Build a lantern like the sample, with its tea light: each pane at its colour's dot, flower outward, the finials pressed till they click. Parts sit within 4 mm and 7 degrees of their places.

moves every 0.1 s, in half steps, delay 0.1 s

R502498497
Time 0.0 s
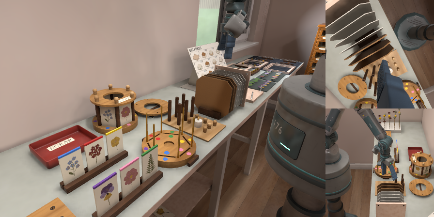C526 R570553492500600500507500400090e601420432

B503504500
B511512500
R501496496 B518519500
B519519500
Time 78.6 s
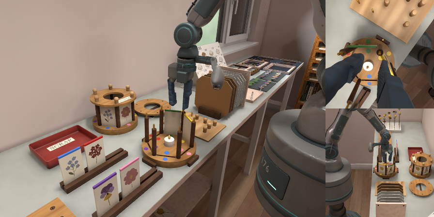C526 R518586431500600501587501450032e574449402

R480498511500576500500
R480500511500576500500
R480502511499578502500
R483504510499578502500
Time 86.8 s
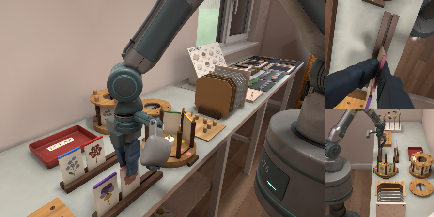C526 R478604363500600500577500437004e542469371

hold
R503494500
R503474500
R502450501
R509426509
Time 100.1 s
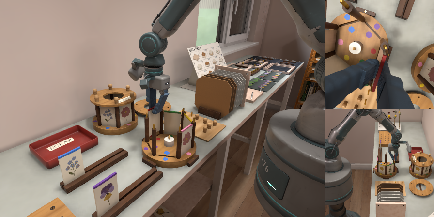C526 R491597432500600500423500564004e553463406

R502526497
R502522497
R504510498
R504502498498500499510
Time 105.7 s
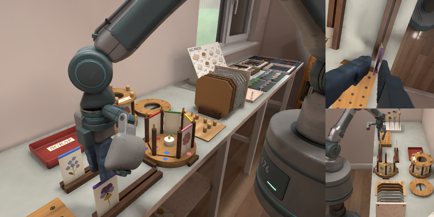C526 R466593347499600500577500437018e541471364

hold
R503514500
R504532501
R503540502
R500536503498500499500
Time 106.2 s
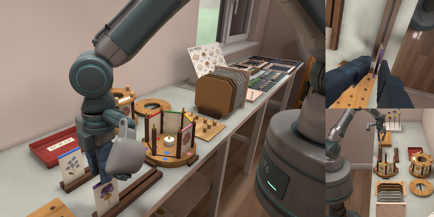C526 R466598347500600500577500437018e539474364

R499528504
R499522504500500500482
R500510503
hold
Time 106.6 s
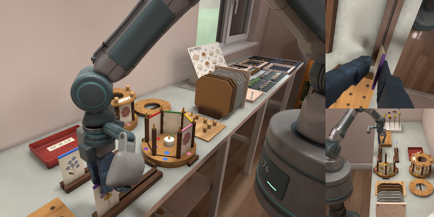C526 R466604348500600500577499437018e537477364

hold
R502494501
R502474501
R502450501500502500500
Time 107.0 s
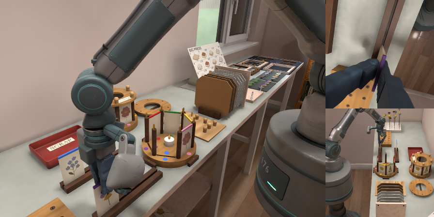C526 R466603348500600500578500437004e537476364

R505432511500510500500
R510428524500522500500
R518430544500540500500
R524438560500556500500
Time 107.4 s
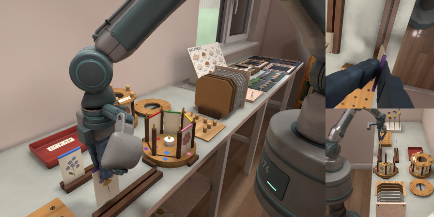C526 R466592350500600500572500431004e542470366

R527446570500562500500
R527452573501564498500
R527456573501566498500
R526458572500568500500
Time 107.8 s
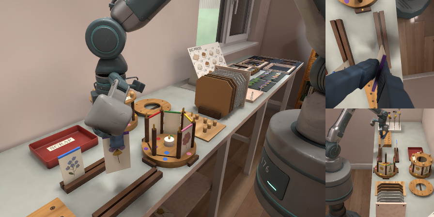C526 R471580364500600499535499406004e550461373

R527460573500568500500
R529462574503566500500
R529466574503566500500
R527470573500568500500
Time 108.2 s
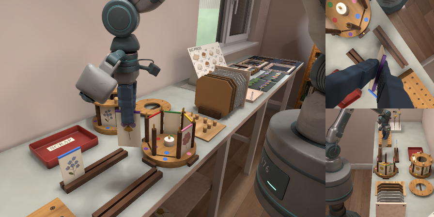C526 R476572380500600499485499401004e557455381

R527472573500570500500
R529474574501568498500
R529478574503568500500
R527484573503568500500
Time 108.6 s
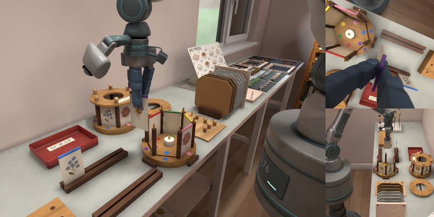C526 R483565398500600499433499425004e564451388

R525494569502564501500
R523506558500556500500
R516518536501536498500
R509524516503516500500
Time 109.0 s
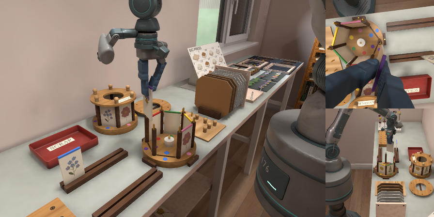C526 R487566412500600499408499462004e566451393

R503516502
hold
hold
hold
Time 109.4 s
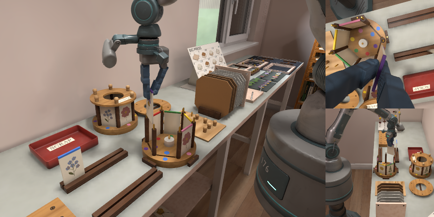C526 R488569413500600500406500465004e565451394

hold
hold
hold
R502498497
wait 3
R504508498
R504520498
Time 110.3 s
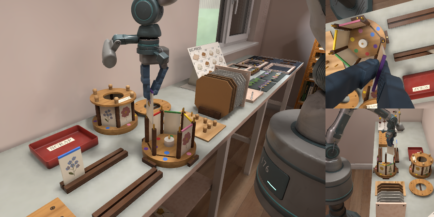C526 R488569413500600500406500465004e565451393

R502532497499500502500
R501542498
R503564500
R503586500
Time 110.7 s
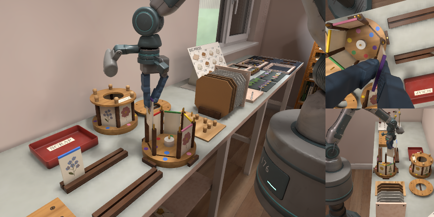C526 R488578413499600499406499465004e562453394

R504588498500500500500
R502572497
R504550498
R504534498
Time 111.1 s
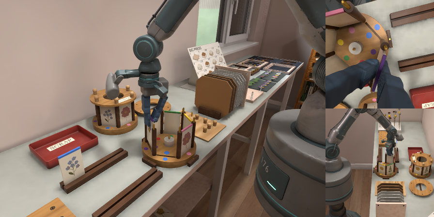C526 R488597412500600499406499465004e551462397

R503526500
R501520498
R503512500501500498500
R503502500502500497510
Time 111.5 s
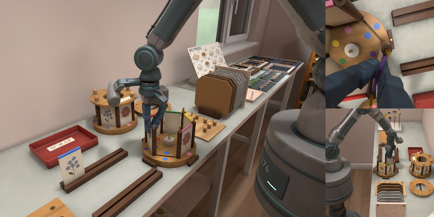C526 R488601413500600499406499465004e549464398

R504496498501500498503
hold
R503496500500500500500
hold
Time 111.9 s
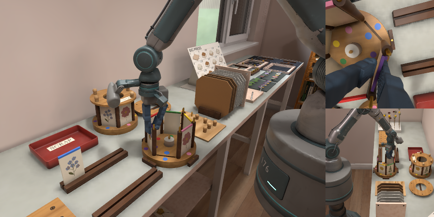C526 R488601412501600500406501465008e548464398

hold
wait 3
R501496498
R501492498
R501488498
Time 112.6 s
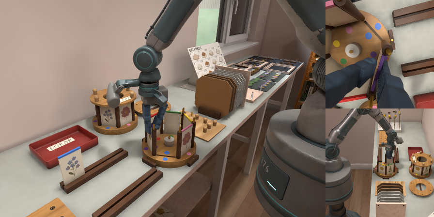C526 R488601413501600500406501465008e548464398

R501484498
R501480498
R501476498
R500472497
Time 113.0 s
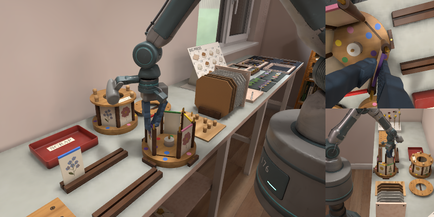C526 R488597413501600500406501465008e550462397

R498466496500500500510
R495460497
R490456493500494500500
R477454481500474500500
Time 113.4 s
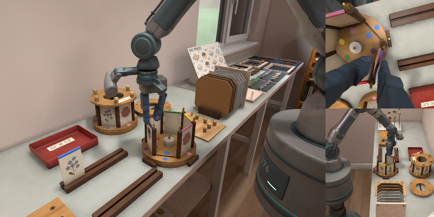C526 R486590412501600500407501463018e554460396

R459458469500454500500
R445468459500438500500
R442478454500432500500
R442484454499430502500
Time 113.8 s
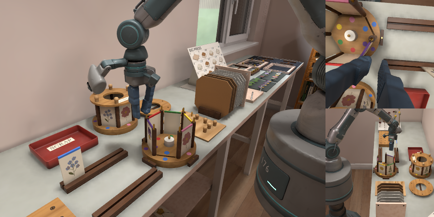C526 R477583405501600500426501433018e552460393

R441490456499430502500
R441494456499430502500
R440496453499430502500
R440498453499430502500
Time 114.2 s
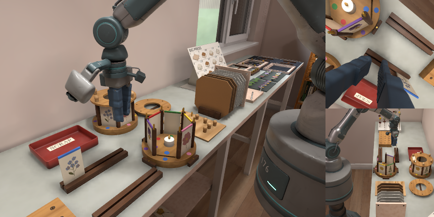C526 R464582395501600500469501405018e546465388

R440502453499430502500
R441506456500430500500
R441508456500430500500
R441512456499430502500
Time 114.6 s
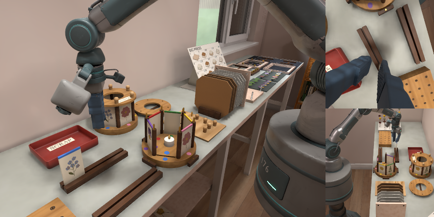C526 R451583386501600501521501402018e537474384

R442516454499430502500
R445524457499434502500
R449532462499440502500
R466534476499458502500
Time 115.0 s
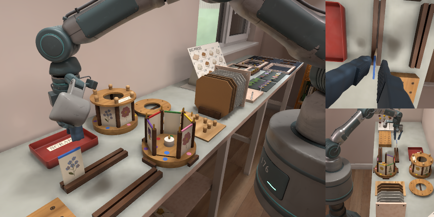C526 R438588376500600500566500425018e529486379

R483528486500478500500
R495514494499492502500
hold
hold
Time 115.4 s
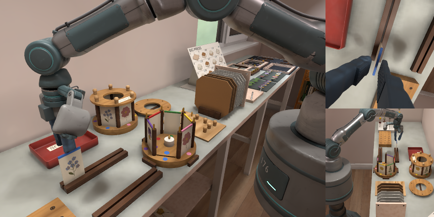C526 R434593373500600500577500436018e524495377

hold
hold
hold
R504498501
hold
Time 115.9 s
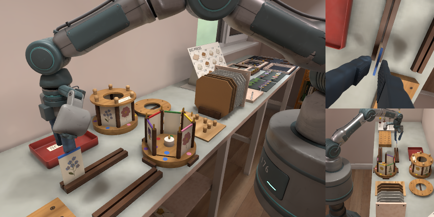C526 R434593373500600499577500436018e524494377

hold
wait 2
R503514502
R503532502501498498500
R502540501
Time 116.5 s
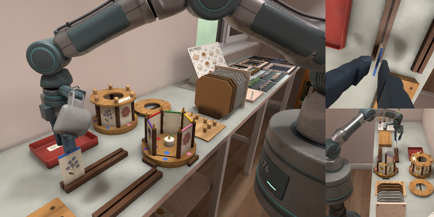C526 R435595374500600500577500436018e523496377

R500536500
R500528503
R500520503499500502482
R502510501
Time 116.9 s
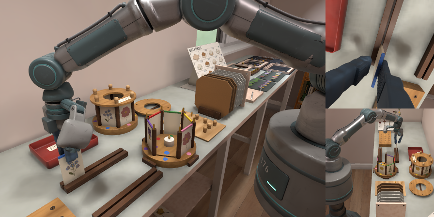C526 R434603374501600500578500437018e522500378

hold
hold
R503492500
R503474500
